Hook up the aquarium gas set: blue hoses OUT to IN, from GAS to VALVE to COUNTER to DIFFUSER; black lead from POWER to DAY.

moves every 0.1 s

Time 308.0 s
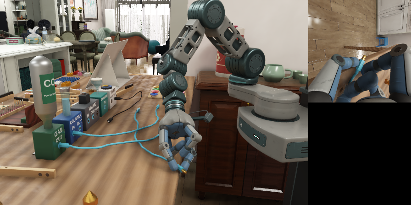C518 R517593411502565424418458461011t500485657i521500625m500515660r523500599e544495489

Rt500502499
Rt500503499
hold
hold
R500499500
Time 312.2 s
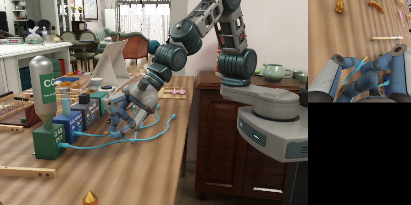C518 R474573422441573465446496584010t500485658i521500625m500514660r523500599e555482482

R489500529500519498500
R488500529501520498500
R488501529501520498500
R487502529500519498500
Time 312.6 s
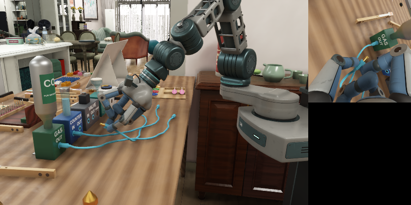C518 R469573434436575483471497596010t500485658i521500625m500514660r523500599e555482481

R486504531500519498500
R485508531500519498500
R484513531500519497500
R482515531500519498500
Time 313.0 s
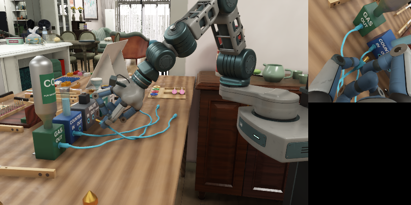C518 R463576448436577500499499600010t500485658i521500625m500514660r523500599e551484479

R482517527500518498500
R483517521500517498500e481517490
R485515514500514498500
R489513509500511499500
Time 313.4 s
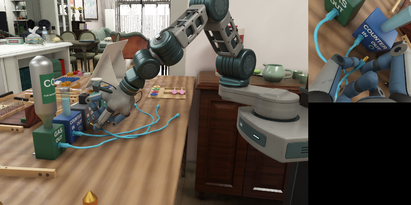C518 R456583457441579515523499597010t500485658i521500625m500514660r523500599e543490476

R493508503500507500500
R496504501500504500500
hold
hold
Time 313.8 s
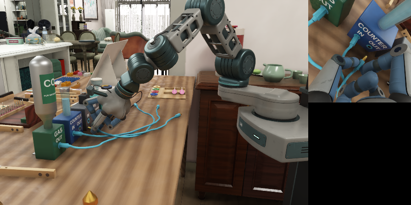C518 R454586459443580519530499595010t500485658i521500625m500514660r523500599e540492473

hold
R499500500500499500500
R497501501500498500500
R494501502500496500500
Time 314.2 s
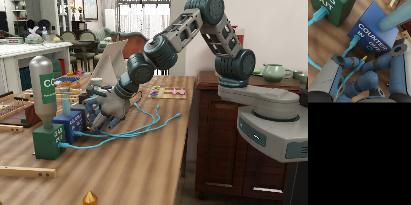C518 R453586459442580518528499596010t500485658i521500625m500514660r523500599e540492473

R491501503500494500500
R490502503499493500500
R490502503499493501500
R493502502499495500500
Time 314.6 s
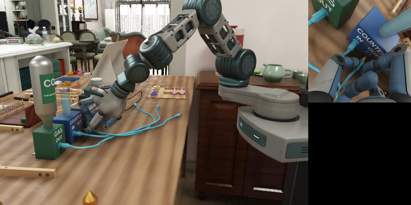C518 R449587460441580512519499598010t500485658i521500625m500514660r523500599e538493476

R496501501499497500500
hold
R499500500
hold
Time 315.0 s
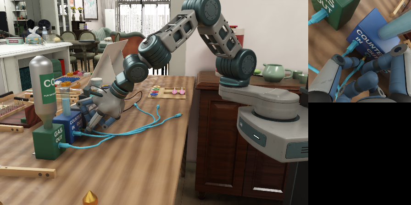C518 R448587460441580510517500599010t500485658i521500625m500514660r523500599e538493478

R500500500
hold
hold
R499499501
R498498501
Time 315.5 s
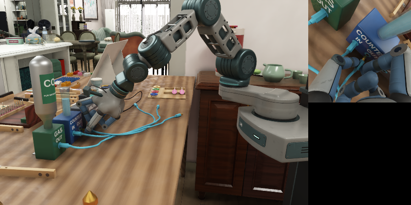C518 R448587460440580510517500599009t500485658i521500625m500514660r523500599e538493478

R496498501
R496498501
R496498501
R496498501
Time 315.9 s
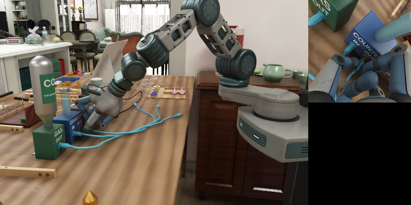C518 R446586460441580510517500599009t500485658i521500625m500514660r523500599e537493478

R497498500
hold
hold
R500500500t500500501m500495498
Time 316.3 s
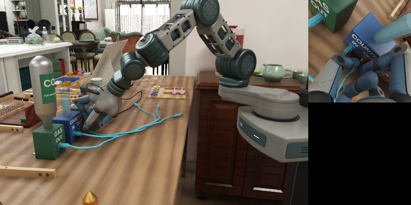C518 R446585460440580510517500599004t500487657i521500625m500510659r523500599e537493478

Rt500499501m500495498
Rt500498502m500496499
Rm500496499
Rt500500499
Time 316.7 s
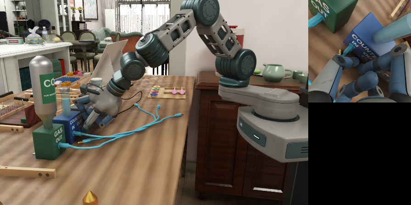C518 R445585460440580510517500599001t500485659i521500625m500505657r523500599e537493478

Rt500501499
hold
Rm500506501
hold
Rm500506501
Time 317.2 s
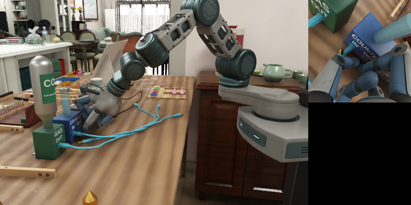C518 R446585460440580510517500599003t500486658i521500625m500508658r523500599e537493478

Rm500506500
Rm500506500
Rm500506500
Rm500506500
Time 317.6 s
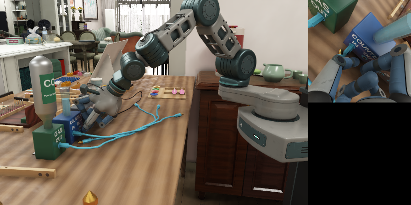C518 R446585460440580510517500599010t500486658i521500625m500515658r523500599e537493478

Rm500506500
Rm500506500
Rm500506499
hold
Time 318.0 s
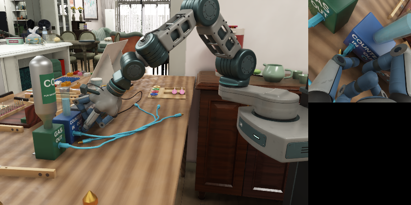C518 R446585460440580510517500599017t500486658i521500625m500522658r523500599e537493478

Rm500502500
hold
hold
R501499500
R503498500
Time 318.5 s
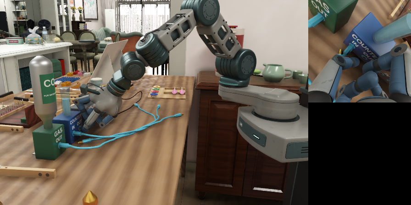C518 R446585460440580510517500599019t500486658i521500625m500524658r523500599e537493478

R507494499
R511490498
R519485498501500502500
R526481498501500504500
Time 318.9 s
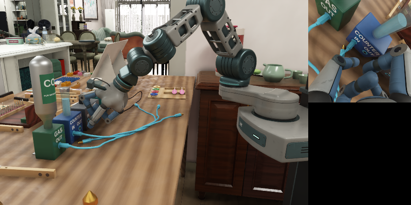C518 R452580460439578511517500599019t500486658i521500625m500524658r523500599e542489479

R533478497501501505500
R536478497502501506500
R533481497502501506500
R527484499501501505500
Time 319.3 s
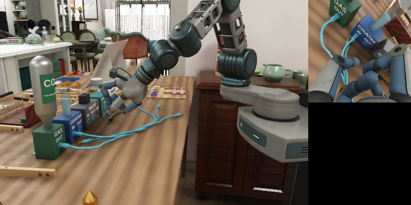C518 R466571459432573512518500598019t500486658i521500625m500524658r523500599e554482481

R517490500
R509495499501501501500
R503499499
R501499499
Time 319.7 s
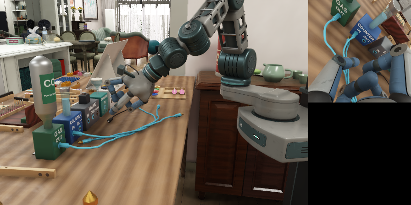C518 R469569459431571514519500598019t500486658i521500625m500524658r523500599e558481482

hold
hold
hold
R500501501500498500500
R502501502500497499500
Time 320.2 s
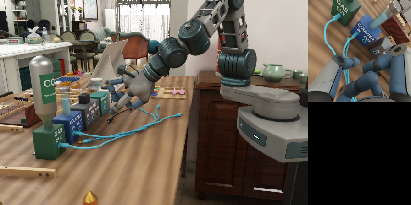C518 R469570459431571512517499599019t500486658i521500625m500524658r523500599e558480482

R504501505500493499500
R506502507500489498500
R508504510500486497500
R509504512500483496500
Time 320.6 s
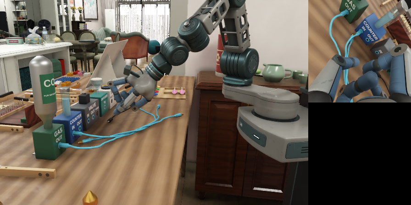C518 R472571461432574502501499600019t500486658i521500625m500524658r523500599e561479489

R509504512500481496500
R510503513500480496500
R510504513500480496500
R510504513500480496500
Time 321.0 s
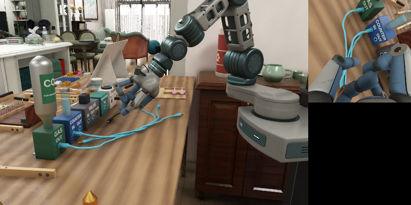C518 R476572466438577484473498596019t500486658i521500625m500524658r523500599e566477500

R510504513499480496500
R509504513499480496500
R509504513500480496500
R509504513500480496500
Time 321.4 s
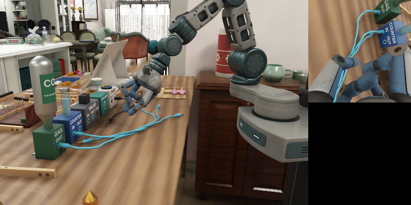C518 R481574471450580468446500584019t500486658i521500625m500524658r523500599e567477508

R510504513500480496500
R509503512501480497500
R509503512501480498500
R509503512500480499500
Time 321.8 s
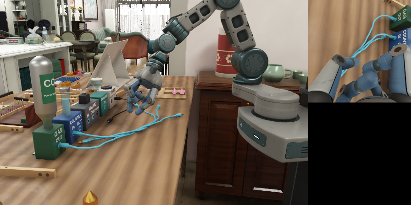C518 R485575476464582456424501565019t500486658i521500625m500524658r523500599e565479514

R509502512500480499500
R509502512501480499500
R509502511501480499500e490511513
R509502512501480499500
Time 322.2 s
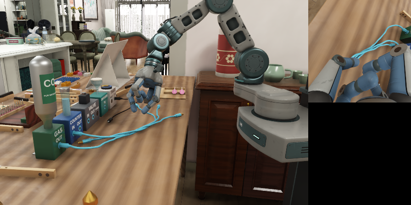C518 R489576481478583449409501541019t500486658i521500625m500524658r523500599e561482519

R510502512500480500500
R509502511500480500500
R509502511501480499500
R509501511501480499500
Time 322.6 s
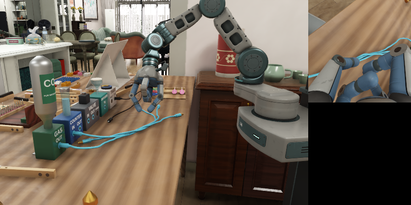C518 R494577486494584445401501512019t500486658i521500625m500524658r523500599e556486523

R509502510500480499500
R509502510500480499500
R508501510500480499500
R509501510500480499500
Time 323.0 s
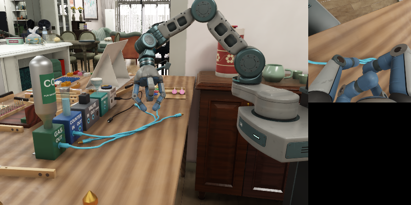C518 R498577490511584446401502483019t500486658i521500625m500524658r523500599e549490526

R509501510499480499500
R509501510499480500500
R509501510499480500500
R510501510500480499500
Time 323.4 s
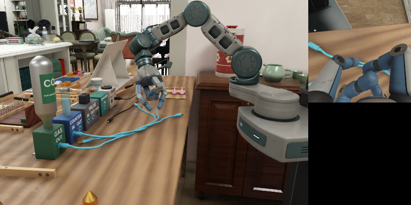C518 R503578495526583451411502455019t500486658i521500625m500524658r523500599e543494528

R509501510500480499500
R509501509499480499500
R509501509499480499500e486502494
R509501509500480499500e488497491
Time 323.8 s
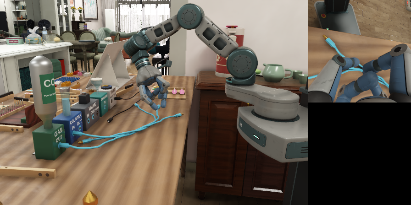C518 R507578499540582460427502431019t500486658i521500625m500524658r523500599e537497527

R508501507500480498500e488497489
R508500507499480498500e488498489
R507501506499480497500e488501489
R507501506500480497500e489502489
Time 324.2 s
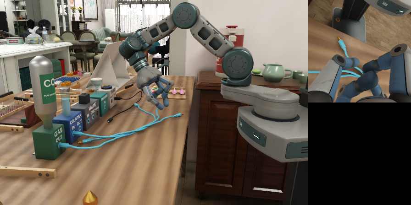C518 R510578503553580472450502413019t500486658i521500625m500524658r523500599e532496522

R506501506500480497500e490504489
R507501506500481497500
R507501505500481497500
R507501505499480497500
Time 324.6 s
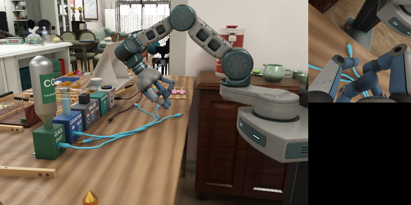C518 R513579506561578488477503403019t500486658i521500625m500524658r523500599e528498519

R506501505499480497500
R506501505499481497500e499505493
R504500504500488498500e502502495
hold
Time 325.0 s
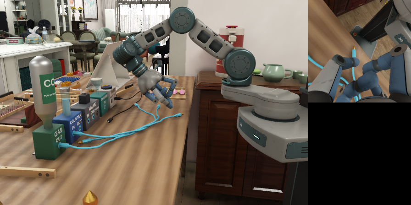C518 R516579508565576501498503400019t500486658i521500625m500524658r523500599e527500516

hold
R500500499
hold
R502501501500496499500
R504502503500488498500
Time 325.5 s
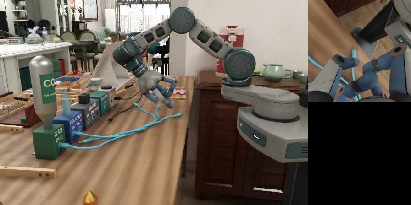C518 R516579508566575502500503400019t500486658i521500625m500524658r523500599e527501516

R504503503500483497500e502508493
R503505502500481497500e503510491
R503506500500482497500e502512490
R501506499500485498500
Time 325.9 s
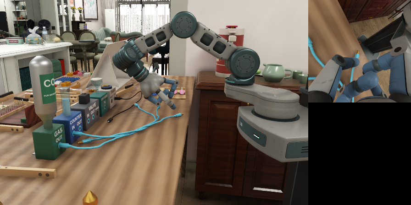C518 R517581509566572519526502403019t500486658i521500625m500524658r523500599e528505512

R500505499500489499500
R501503500500494499500
R500502500500497500500
hold
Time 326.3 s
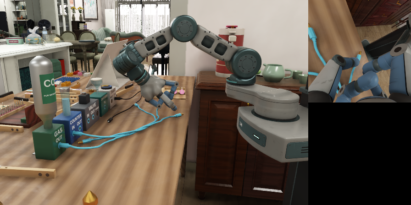C518 R517582509565572526536502407019t500486658i521500625m500524658r523500599e528508510

R500500500
hold
hold
R502501500500499499500
R504503501500498499500
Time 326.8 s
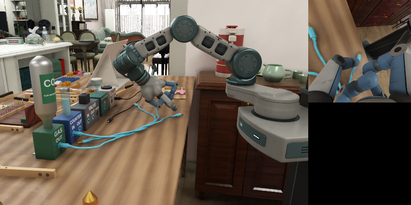C518 R518583509565571527538501407019t500486658i521500625m500524658r523500599e528508510

R507507502500496500500e510508501
R509511503501494500500e514513500
R511513503501494500500e514516500
R509514502500495500500e511517501
